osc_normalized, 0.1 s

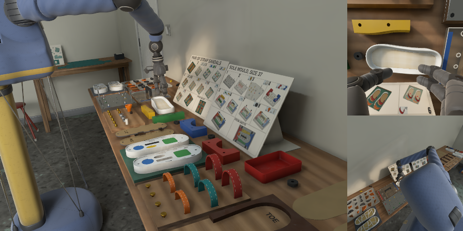R 676 -372 65, 3 -1 -100, 21 98 0, 58, tips 0 -41 167, 15 40 168, -15 39 168. Base. Camera -34 -1858 474, 43 84 -32, 87 -48 -9

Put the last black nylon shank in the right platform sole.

[0.082, 0.130, -0.001, 0.000, 0.000, 0.000, 0.24, 0.000, 0.000, 0.000, 0.000, 0.000, 0.000, 0.000, 0.000, 0.000, 0.000, 0.000, 0.000]
